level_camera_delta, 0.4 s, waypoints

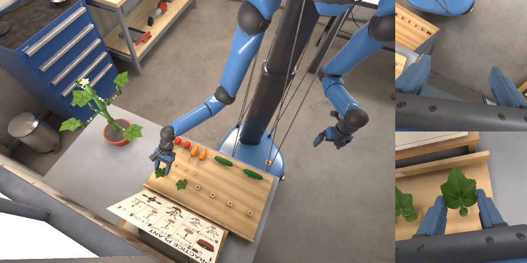R -198 1058 374, -23 86 -46, -90 0 44, 49. L 588 934 450, 0 100 0, 99 0 -11, 94. Base. Camera 1158, -2 87 49, 100 2 0

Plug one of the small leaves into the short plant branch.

R466413500517448507491 L500500500 B500500500
